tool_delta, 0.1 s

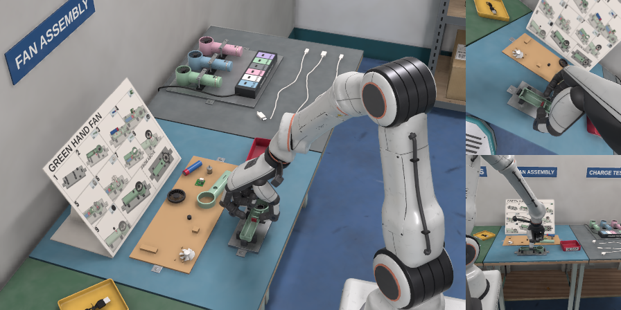R 24 1190 1163, 13 98 -11, -92 16 35, 19, tips 24 38 155, 24 95 156, 9 62 104, -14 57 89, -31 56 82. Base. Camera 2018, -2 64 77, 100 2 0

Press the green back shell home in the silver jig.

R500499493500500500499t500500500i500500500m500499502r500500503l501500501 B500500500
